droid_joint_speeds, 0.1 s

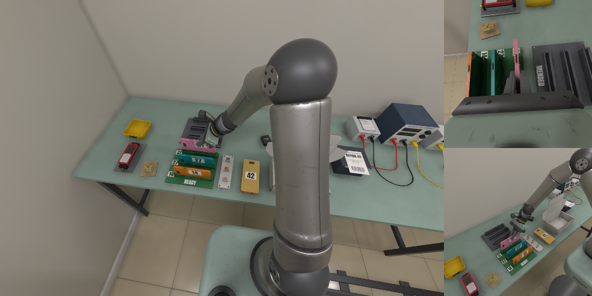R joints -20 32 5 117 71 36 53, 453 329 104, 0 64 -77, 100 0 0, 8. Torso joints 528. Camera 5 161 710, 58 9 -81, 15 -99 0

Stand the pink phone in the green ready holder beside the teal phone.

[0.02, 0.08, 0.03, 0.00, 0.08, -0.04, -0.12, 1.00, 0.000]
